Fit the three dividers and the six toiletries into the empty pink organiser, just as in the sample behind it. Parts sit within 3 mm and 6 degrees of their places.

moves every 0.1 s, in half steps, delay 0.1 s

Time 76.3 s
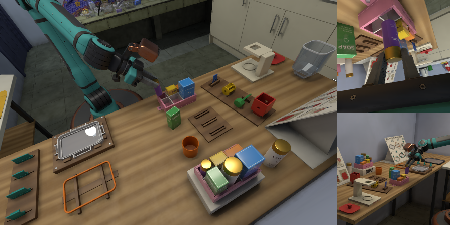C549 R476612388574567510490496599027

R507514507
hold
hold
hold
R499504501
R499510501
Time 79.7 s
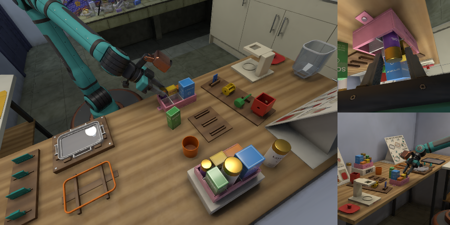C549 R480626390566575508488499599040

R489428500
R484406496
R482396476500494500500
R480398452500486500507
R480424421499474499500
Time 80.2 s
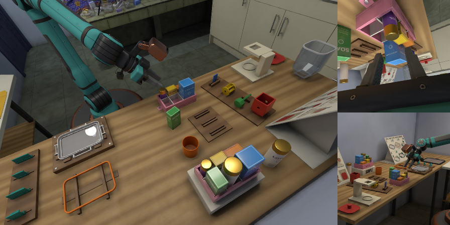C549 R478611389566575509487499599040

R483454398500464497510
R487484385500458497500
R490502383501454496505
R490512383501452496500
R488516384503452497500
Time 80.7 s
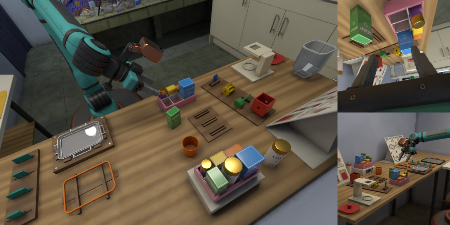C549 R475604369563574525463500593061

R490520383501454499500
R493524385501458499500
R501534402501468499500
R508540426501476499500
R515542462
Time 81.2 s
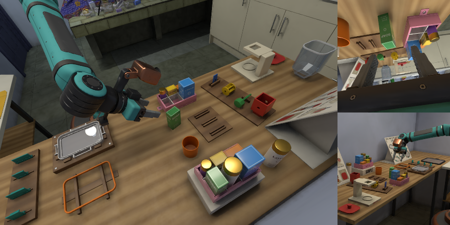C549 R474609347555572542439500579061

R517536489
R513524504
hold
hold
hold
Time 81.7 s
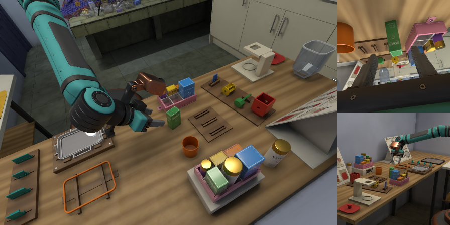C549 R477615344553572545435500576061

hold
R514508514
R531518528
R550530544
R558536552
R557534551
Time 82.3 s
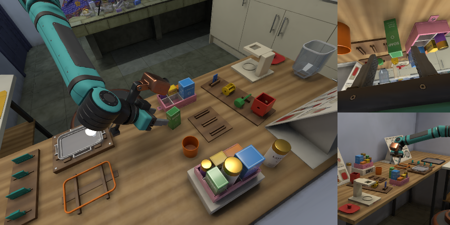C549 R480618347553572545435500576061

R548530545
R540524537
R533520530
R521514521
hold
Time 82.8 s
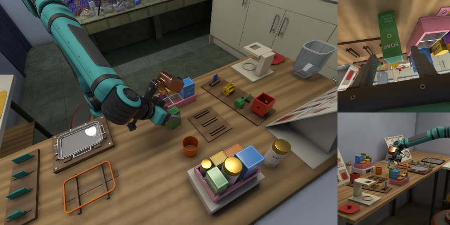C549 R490624356553572545435500576061

hold
hold
R499498501500500500466
hold
hold
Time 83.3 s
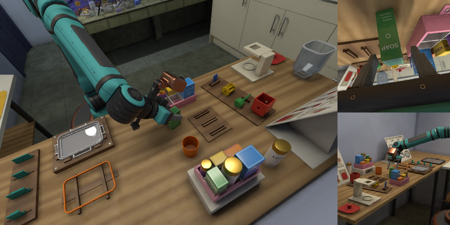C549 R492625357553572545435500576051

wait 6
R497496500
hold
hold
R499478501
R497458503
R497446503
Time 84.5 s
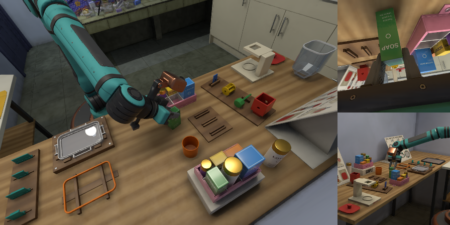C549 R492624357553572545435500576031

R497446503
R497460500
hold
hold
hold
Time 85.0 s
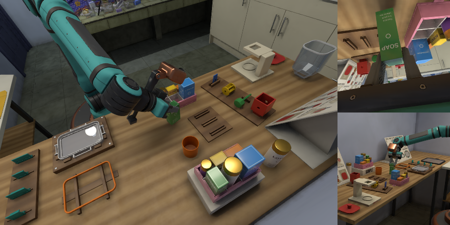C549 R491616357553572545435500576031

R499496501
hold
R499494501
R499482507500504500500
R497468511500512500500
R497462520500530500500
R496464527497550500500
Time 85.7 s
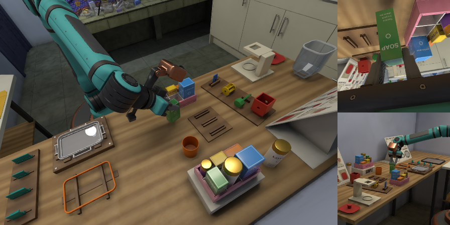C549 R491614358554572543438500578031

R497472531497568503500
R494478531497578503500
R494484528497584503500
R492486525497584503500
R490488524497586503500
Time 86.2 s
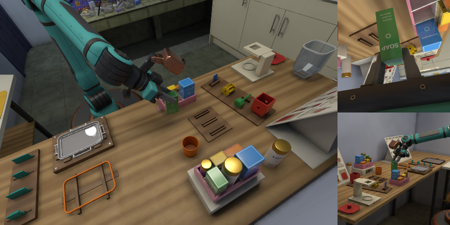C549 R491610364566574511485499599031

R490490524499584501500
R489492523499580501500
R489492523499574501500
R489492520499568501500
R490494521500564503500
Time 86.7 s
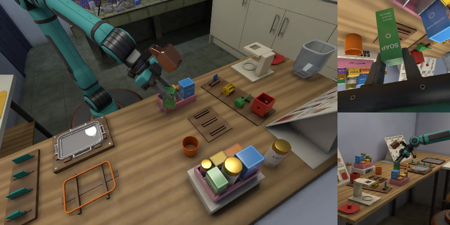C549 R489609368561576479533500595031

R489494523501562501500
R489494523501564501500
R486496526501566501500
R485498530501568501500
R483504534501568501500
